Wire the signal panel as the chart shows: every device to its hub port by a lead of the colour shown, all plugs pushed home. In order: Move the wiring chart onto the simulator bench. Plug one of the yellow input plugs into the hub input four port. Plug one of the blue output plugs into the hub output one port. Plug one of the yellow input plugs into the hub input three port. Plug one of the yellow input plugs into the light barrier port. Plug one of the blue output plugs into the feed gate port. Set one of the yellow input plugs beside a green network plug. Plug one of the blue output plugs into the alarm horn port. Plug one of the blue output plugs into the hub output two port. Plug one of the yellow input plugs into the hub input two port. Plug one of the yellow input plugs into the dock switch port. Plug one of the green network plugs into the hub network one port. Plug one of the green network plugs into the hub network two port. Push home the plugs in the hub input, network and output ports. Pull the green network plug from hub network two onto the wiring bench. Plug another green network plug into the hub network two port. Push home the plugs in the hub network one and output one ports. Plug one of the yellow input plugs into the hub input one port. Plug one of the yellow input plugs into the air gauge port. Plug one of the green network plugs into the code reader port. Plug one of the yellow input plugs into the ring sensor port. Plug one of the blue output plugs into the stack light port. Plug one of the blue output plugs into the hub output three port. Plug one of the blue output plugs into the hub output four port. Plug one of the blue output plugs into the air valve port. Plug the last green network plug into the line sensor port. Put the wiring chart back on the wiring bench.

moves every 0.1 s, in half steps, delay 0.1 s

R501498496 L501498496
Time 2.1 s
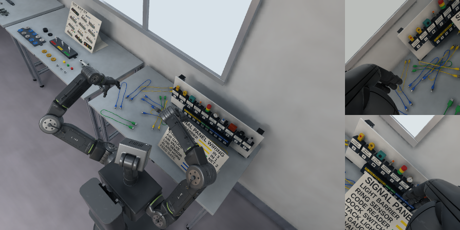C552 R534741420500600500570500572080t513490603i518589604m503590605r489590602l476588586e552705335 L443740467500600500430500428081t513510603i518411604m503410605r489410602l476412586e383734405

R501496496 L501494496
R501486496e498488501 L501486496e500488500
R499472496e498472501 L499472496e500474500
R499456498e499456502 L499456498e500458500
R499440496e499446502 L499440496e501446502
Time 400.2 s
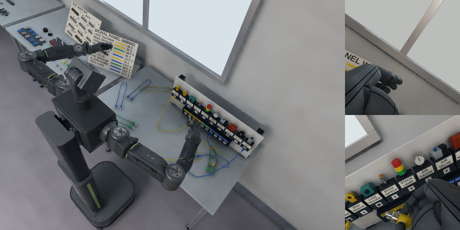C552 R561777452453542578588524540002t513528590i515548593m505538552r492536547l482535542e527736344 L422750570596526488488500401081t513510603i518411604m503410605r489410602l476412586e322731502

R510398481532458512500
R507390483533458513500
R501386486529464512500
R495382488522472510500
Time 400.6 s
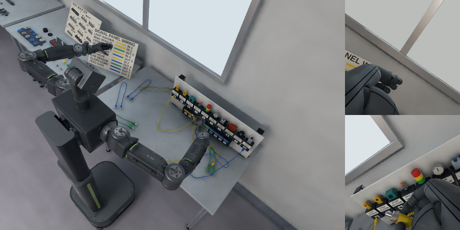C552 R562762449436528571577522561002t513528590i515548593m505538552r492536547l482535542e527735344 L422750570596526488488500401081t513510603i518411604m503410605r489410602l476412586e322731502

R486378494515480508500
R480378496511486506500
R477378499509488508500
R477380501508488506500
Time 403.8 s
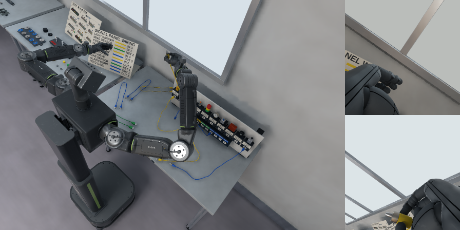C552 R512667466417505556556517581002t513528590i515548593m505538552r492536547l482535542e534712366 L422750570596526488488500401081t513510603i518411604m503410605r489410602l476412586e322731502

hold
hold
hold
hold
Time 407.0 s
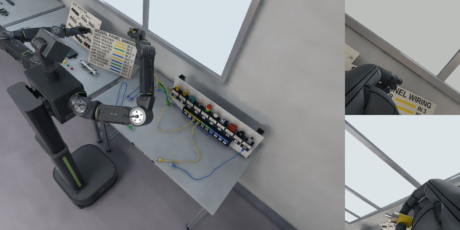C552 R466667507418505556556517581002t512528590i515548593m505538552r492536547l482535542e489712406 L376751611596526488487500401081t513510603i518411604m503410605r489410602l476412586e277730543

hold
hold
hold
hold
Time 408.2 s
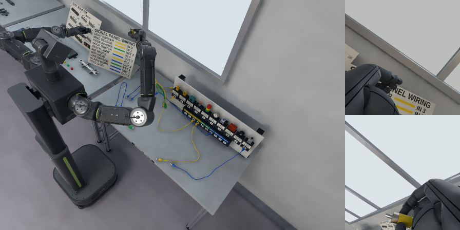C552 R467667506418505556556517581002t513528590i515548593m505538552r492536547l482535542e489712406 L377750611596526488487500401081t513510603i518411604m503410605r489410602l476412586e277731543

hold
hold
hold
hold
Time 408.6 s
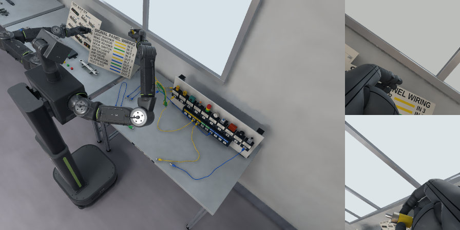C552 R467667506418505556556517581002t513528590i515548593m505538552r492536547l482535542e489712406 L377750610596526488487500401081t513510603i518411604m503410605r489410602l476412586e277731543

hold
hold
hold
hold
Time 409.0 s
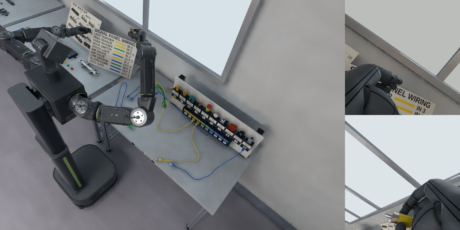C552 R467667506418505556556517581002t513528590i515548593m505538552r492536547l482535542e489712406 L377750610596526488487500401081t513510603i518411604m503410605r489410602l476412586e277731543

hold
hold
hold
hold
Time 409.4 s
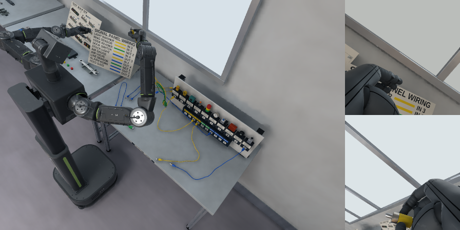C552 R467667506418505556556517581002t513528590i515548593m505538552r492536547l482535542e489712406 L377750610596526488487500401081t513510603i518411604m503410605r489410602l476412586e277731543

Rt504513495
hold
hold
hold
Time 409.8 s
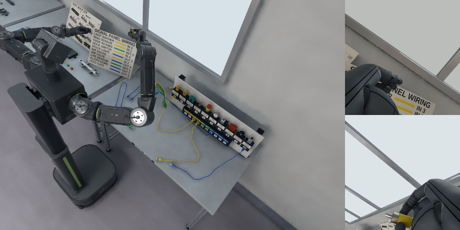C552 R467667506418505556556517581002t513528591i516548593m505538552r492536547l482535542e489712406 L377750610596526488487500401081t513510603i518411604m503410605r489410602l476412586e277731543

hold
hold
hold
hold
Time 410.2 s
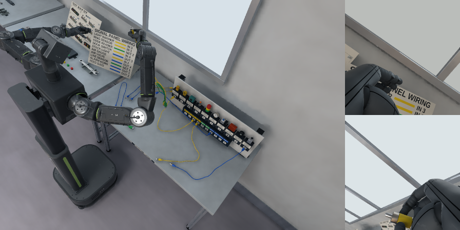C552 R467667506418505556556517581002t513528591i516548593m505538552r492536547l482535542e489712406 L377750610596526488487500401081t513510603i518411604m503410605r489410602l476412586e277731543

hold
hold
hold
hold
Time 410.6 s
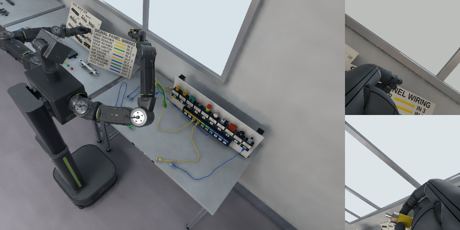C552 R467667506418505556556517581002t513528591i516548593m505538552r492536547l482535542e489712406 L377750610596526488487500401081t513510603i518411604m503410605r489410602l476412586e277731543

hold
hold
hold
hold
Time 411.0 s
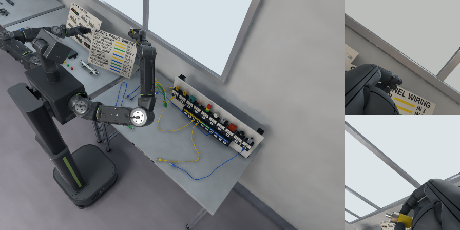C552 R467667506418505556556517581002t513528591i516548593m505538552r492536547l482535542e489712406 L377750610596526488487500401081t513510603i518411604m503410605r489410602l476412586e277731543

hold
hold
hold
hold
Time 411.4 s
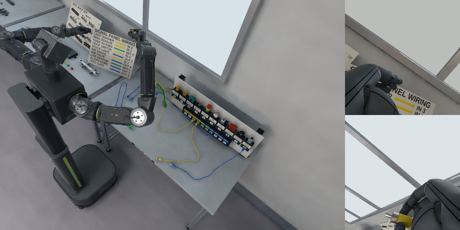C552 R467667506418505556556517581002t513528591i516548593m505538552r492536547l482535542e489712406 L377750610596526488487500401081t513510603i518411604m503410605r489410602l476412586e277731543

hold
hold
hold
hold
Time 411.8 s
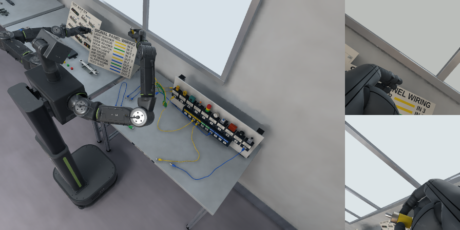C552 R467667506418505556556517581002t513528591i516548593m505538552r492536547l482535542e489712406 L377750610596526488487500401081t513510603i518411604m503410605r489410602l476412586e277731543

hold
hold
hold
hold
hold
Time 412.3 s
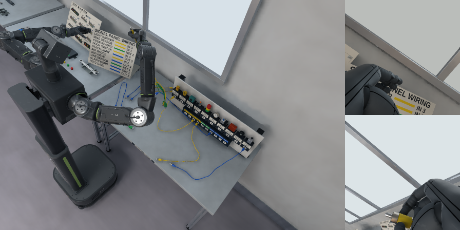C552 R467667506418505556556517581002t513528591i516548593m505538552r492536547l482535542e489712406 L377750610596526488487500401081t513510603i518411604m503410605r489410602l476412586e277731543

hold
R496500498
R484504509499496499500
R469510519499494499500
R457516530499492499500
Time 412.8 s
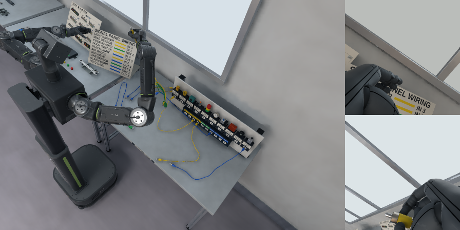C552 R467667506417505556556517581002t513528591i516548593m505538552r492536547l482535542e489712406 L377750610596526488487500401081t513510603i518411604m503410605r489410602l476412586e277731543

R453518534497490497500
R451518535497490497500
R450518534497490497500
R448520535497490497500
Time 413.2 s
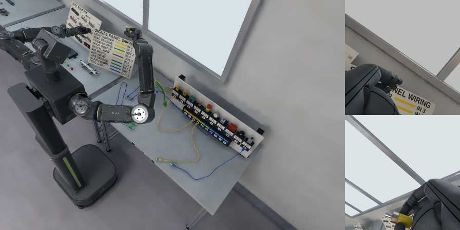C552 R461670512415507552552517583002t513528591i516548593m505538552r492536547l482535542e490711410 L377750611596526488487500401081t513510603i518411604m503410605r489410602l476412586e277731543

R448520535499490499500
R448520535500490497500
R448518535500490497500e501488537
R450518534497490497500e501488537
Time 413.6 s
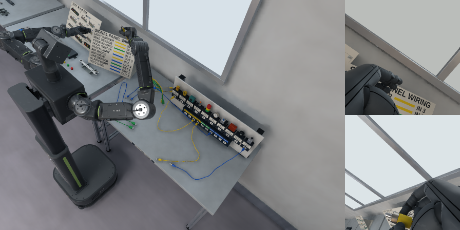C552 R453673517412508547548518586002t513528591i516548593m505538552r492536547l482535542e490710416 L377750610596526488487500401081t513510603i518411604m503410605r489410602l476412586e277731543

R450518534497490497500e499486538
R451518535497490497500e499488541
R451520535497490497500e499490544
R451520535499490496500e497490545
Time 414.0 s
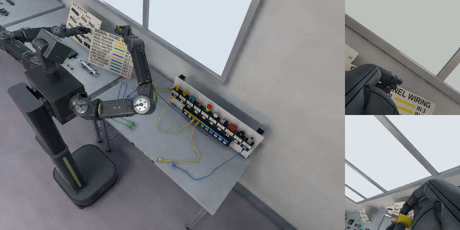C552 R446676523410510542544518588002t514528591i516548593m505538552r492536547l482535542e490708421 L377750611596526488487500401081t513510603i518411604m503410605r489410602l476412586e277731543

R451518535500490497500e497492545
R450518534500490497500e497492548
R450518534499490499500e496492547
R456516529499490499500e495492542
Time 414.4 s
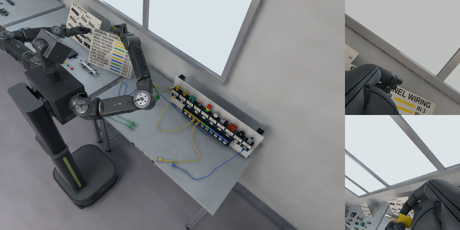C552 R438679529408512537539518590002t514528591i516548592m505538552r492536547l482535542e490707428 L377750611596526488487500401081t513510603i518411604m503410605r489410602l476412586e277731543

R465514523499492499500t502514493i502487492e495494534
R478508514e497498524
R488504505
hold
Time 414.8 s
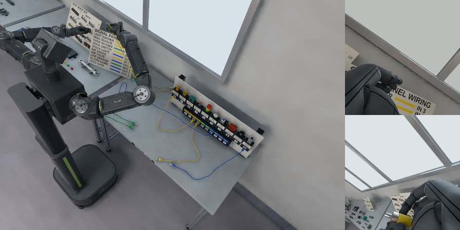C552 R432682533407513533535518592002t513528591i517548593m505538552r492536547l482535542e489706433 L377750611596526488487500401081t513510603i518411604m503410605r489410602l476412586e277731543

hold
hold
hold
hold
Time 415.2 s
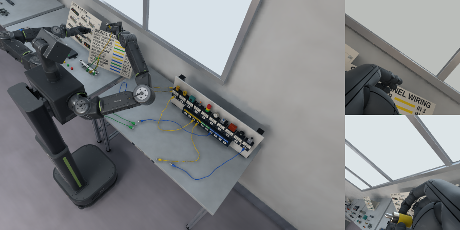C552 R432682534406513533535518592002t512528591i517548593m505538552r492536547l482535542e489706434 L377750611596526488487500401081t513510603i518411604m503410605r489410602l476412586e277731543

R502498496
hold
hold
hold
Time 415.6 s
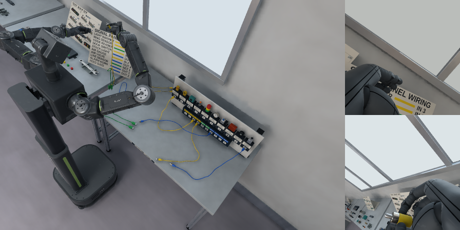C552 R432682534406513533535518592002t512528591i517548593m505538552r492536547l482535542e489706434 L377750611596526488487500401081t513510603i518411604m503410605r489410602l476412586e277731543

hold
hold
hold
hold
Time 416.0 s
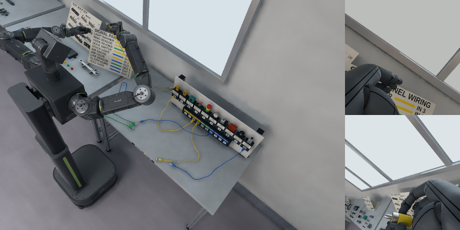C552 R432682534406513533535518592002t512528591i517548593m505538552r492536547l482535542e489706434 L377750611596526488487500401081t513510603i518411604m503410605r489410602l476412586e277731543

hold
hold
hold
hold
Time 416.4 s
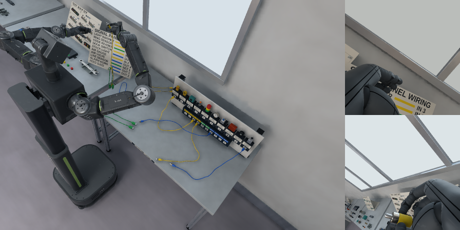C552 R432682534406513533535518592002t512528591i517548593m505538552r492536547l482535542e489706434 L377750611596526488487500401081t513510603i518411604m503410605r489410602l476412586e277731543

hold
hold
Rt505513493
hold
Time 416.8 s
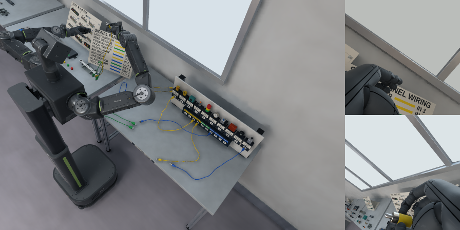C552 R432682534406513533535518592002t512528591i517548593m505538552r492536547l482535542e489706434 L377750611596526488487500401081t513510603i518411604m503410605r489410602l476412586e277731543

hold
hold
hold
hold
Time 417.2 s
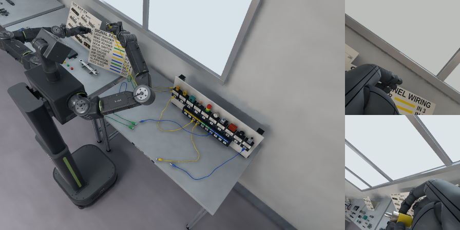C552 R432682534406513533535518592002t514528590i517548593m505538552r492536547l482535542e489706434 L377750611596526488487500401081t513510603i518411604m503410605r489410602l476412586e277731543

hold
hold
hold
hold
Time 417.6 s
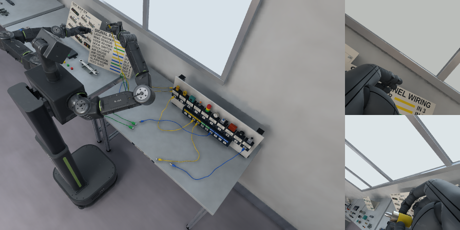C552 R432682534406513533535518592002t514528590i517548593m505538552r492536547l482535542e489706434 L377750611596526488487500401081t513510603i518411604m503410605r489410602l476412586e277731543

hold
hold
hold
hold
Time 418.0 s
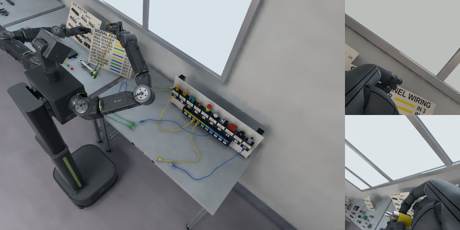C552 R432682534406513533535518592002t514528590i517548593m505538552r492536547l482535542e489706434 L377750611596526488487500401081t513510603i518411604m503410605r489410602l476412586e277731543

hold
hold
hold
hold
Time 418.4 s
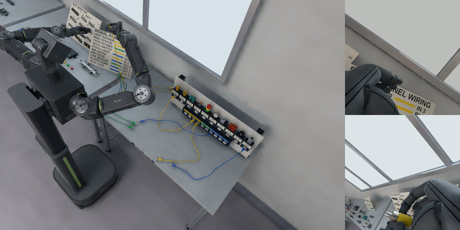C552 R432682534406513533535518592002t514528590i517548593m505538552r492536547l482535542e489706434 L377750611596526488487500401081t513510603i518411604m503410605r489410602l476412586e277731543

Rt502513494i501487491
hold
hold
hold
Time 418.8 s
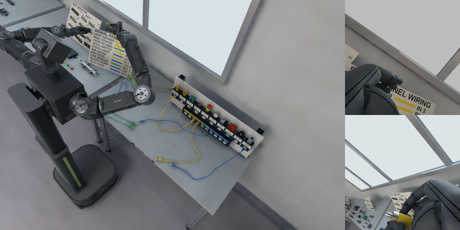C552 R432682534406513533535518592002t514528590i516548592m505538552r492536547l482535542e489706434 L377750611596526488487500401081t513510603i518411604m503410605r489410602l476412586e277731543

hold
hold
hold
hold
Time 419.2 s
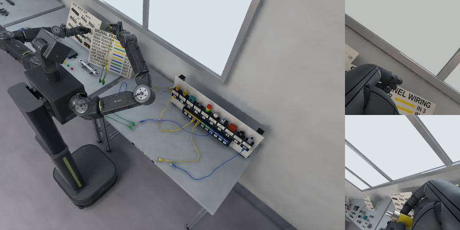C552 R432682534406513533535518592002t514528591i515548592m505538552r492536547l482535542e489706434 L377750611596526488487500401081t513510603i518411604m503410605r489410602l476412586e277731543

hold
hold
hold
hold
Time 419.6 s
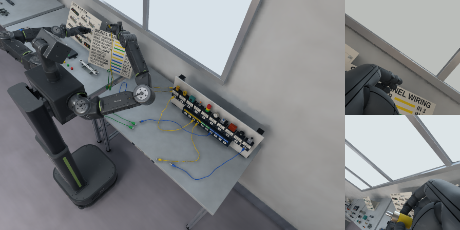C552 R432682534406513533535518592002t514528591i515548592m505538552r492536547l482535542e489706434 L377750611596526488487500401081t513510603i518411604m503410605r489410602l476412586e277731543

hold
hold
hold
hold
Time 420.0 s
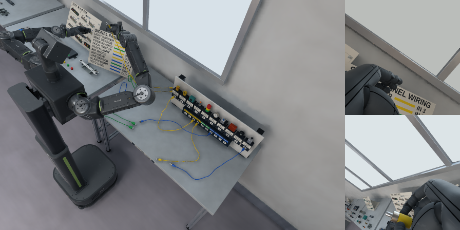C552 R432682534406513533535518592002t514528591i515548592m505538552r492536547l482535542e489706434 L377750611596526488487500401081t513510603i518411604m503410605r489410602l476412586e277731543

hold
Rt501513494i503486491
hold
R517504495500502500500
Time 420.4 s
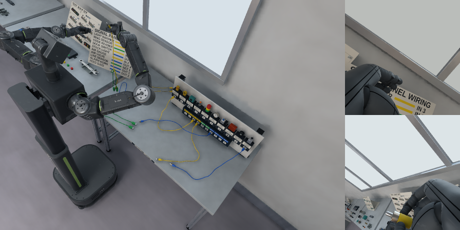C552 R432682534406513533535518592002t513528591i515548592m505538552r492536547l482535542e489706434 L377750611596526488487500401081t513510603i518411604m503410605r489410602l476412586e277731543

R544514495500506500500
R571522496501510501500
R587526495501512501500
R594530494501514501500
